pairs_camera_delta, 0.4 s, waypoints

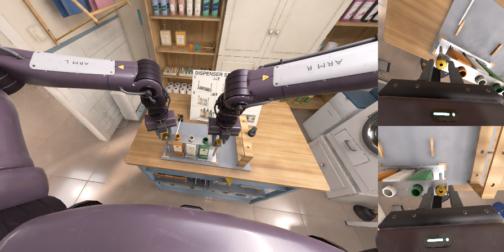R 128 62 539, 1 61 79, 100 4 -4, 34. L -107 39 556, 0 61 79, 97 -20 15, 34. Base. Camera 1512, 0 -61 -79

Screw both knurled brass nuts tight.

R: position x=+1 y=+0 z=+1 rotation rx=-0.2 ry=-33.3 rz=-43.0 | L: position x=+0 y=-1 z=+1 rotation rx=-0.6 ry=-33.5 rz=-42.9 | base forward=+0 left=+0 turn_left=+0.0
